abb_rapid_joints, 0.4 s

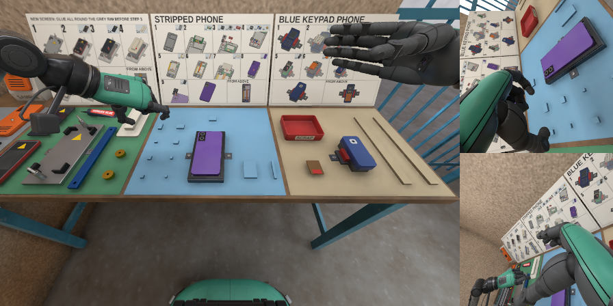R joints 21 44 21 130 -80 60 -109, 452 -178 1137, 0 100 -1, 100 0 -10, 96, tips 15 -12 123, 21 106 124, 4 106 125, -13 107 122, -28 104 102. L joints 69 70 -46 118 90 -63 -41, 515 209 943, 37 10 -92, -25 97 0, 39, tips 15 -10 115, 15 -84 116, 7 -43 74, -9 -40 66, -22 -39 59. Torso joints 180. Base. Head 0 38. Camera 174 0 1220, 64 0 -76, 0 -100 0
T_ROB_R: MoveAbsJ [21.0,44.0,21.1,129.6,-80.3,59.6,-109.2], vmax, fine, tool0;
T_ROB_R: g_MoveTo 96.0;
T_ROB_R: Set_thumb [14.9,-12.1,123.1];
T_ROB_R: Set_index [21.1,105.7,124.2];
T_ROB_R: Set_middle [3.9,106.3,125.3];
T_ROB_R: Set_ring [-12.5,106.7,121.6];
T_ROB_R: Set_little [-28.1,104.4,102.2];
T_ROB_L: MoveAbsJ [68.5,70.3,-46.2,118.0,90.3,-63.4,-40.7], vmax, fine, tool0;
T_ROB_L: g_MoveTo 39.0;
T_ROB_L: Set_thumb [14.7,-9.7,115.3];
T_ROB_L: Set_index [15.2,-84.3,116.0];
T_ROB_L: Set_middle [6.5,-43.1,74.0];
T_ROB_L: Set_ring [-9.5,-40.3,65.5];
T_ROB_L: Set_little [-21.7,-39.1,59.1];
Set_torso [180.3];
Set_base [0.0,0.0,0.0];
Set_head [0.0,38.0];

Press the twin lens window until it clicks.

T_ROB_R: Set_thumb [14.9,-12.0,123.1];
T_ROB_L: MoveAbsJ [68.2,71.1,-45.9,118.0,91.1,-63.3,-41.3], vmax, fine, tool0;
T_ROB_L: g_MoveTo 38.7;
T_ROB_L: Set_thumb [13.9,-9.7,115.2];
T_ROB_L: Set_index [15.3,-84.1,116.0];
T_ROB_L: Set_middle [6.5,-43.1,74.1];
T_ROB_L: Set_ring [-9.5,-40.5,64.7];
T_ROB_L: Set_little [-21.6,-39.1,59.3];
Set_base [-0.1,0.0,0.0];
